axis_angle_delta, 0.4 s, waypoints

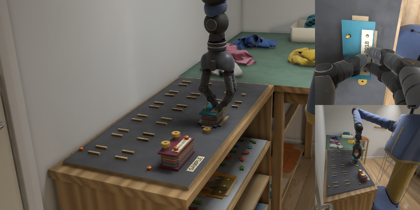R 549 -94 84, -1 0 -100, -98 -21 1, 0, tips 0 -11 176, 15 10 178, -15 9 178. Base. Camera -189 1099 617, 60 -72 -36, -78 -62 -6

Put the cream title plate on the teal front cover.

position: 0.0 -0.1 -0.1; gripper: 2.2; thumb: 0.0 -1.2 0.0; index: 0.0 1.1 0.0; middle: 0.0 1.1 0.0
base: 0.0 0.0 0.0
